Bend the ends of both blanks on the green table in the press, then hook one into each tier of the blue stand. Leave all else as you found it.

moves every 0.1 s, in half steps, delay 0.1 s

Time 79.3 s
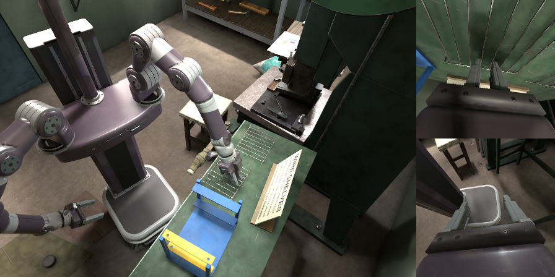C552 R377783369562558553565500424075e334683326 L532745384532590472554507584035e482634421

hold
L498482502
L498454504
L506442520
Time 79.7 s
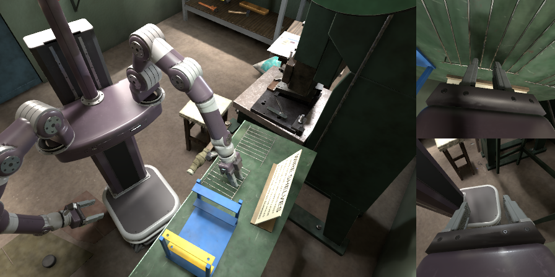C552 R377783369562558554565500424075e334683326 L532743384532590472554507584035e482630421

L520448548502500498500
L533466574502498498500
Re500500498 L541482594504498498500e532476544
L545494604504498498500e536488546
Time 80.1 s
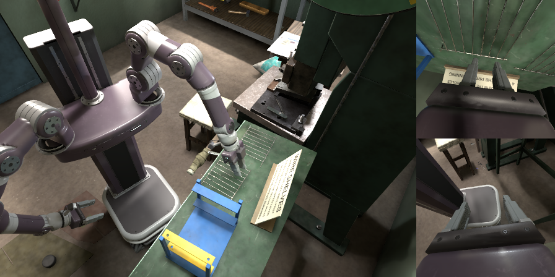C552 R377783369562557554565500424075e334683326 L537734395534590472553506584035e485622428

L547496606504496498500
L545498606506496498500
L545496606
L547496606506498498500
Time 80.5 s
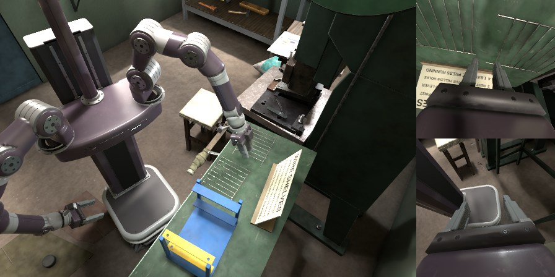C552 R377783369562557553565500424075e334683326 L547733416535590475552503585035e492621440

L545496606506496498500
L535496582
L518498542502498498500
L504498512
